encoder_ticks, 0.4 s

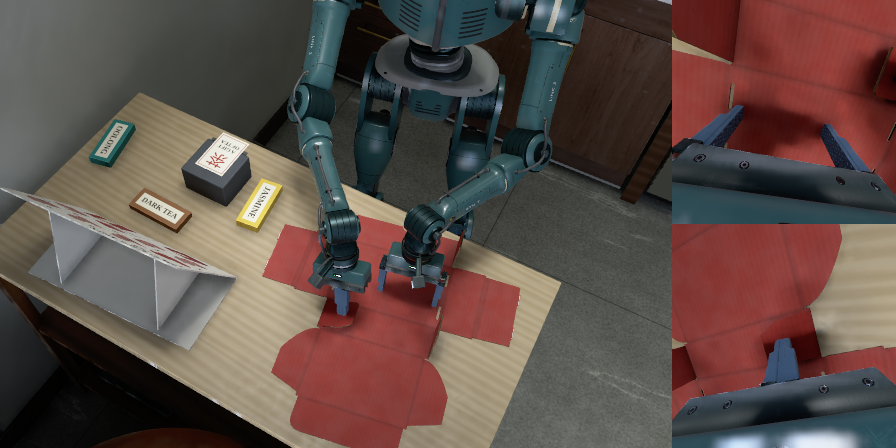R joints 51 3 -44 47 31 -69 36, 635 -76 32, 32 11 -94, -11 -98 -15, 0. L joints 44 3 -46 62 25 -84 34, 556 51 16, 19 -1 -98, -6 -100 0, 108. Torso joints 460. Base. Camera 1303 64 1314, -56 -13 -82, -25 97 1
2630,2082,1548,2587,2403,1265,2463,0,2544,2080,1523,2752,2338,1087,2439,108,460,0,0,2048

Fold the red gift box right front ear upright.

2636,2165,1553,2785,2410,1098,2515,0,2540,2079,1525,2740,2343,1104,2430,108,459,0,0,2048
